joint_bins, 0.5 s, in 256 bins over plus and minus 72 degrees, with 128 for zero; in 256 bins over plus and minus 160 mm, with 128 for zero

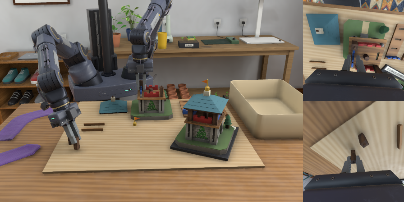R joints 16 58 9 49 -12 59 -54, 688 -299 59, 24 24 -94, -70 72 0, 15. L joints -18 39 12 89 -29 64 23, 478 33 141, 3 -1 -100, 35 94 0, 16. Torso joints 489. Base. Camera 1653 -374 588, -86 33 -38, 37 93 -2

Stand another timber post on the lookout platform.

120 114 128 139 128 133 135 0 133 123 116 110 136 144 150 37 128 128 128 128
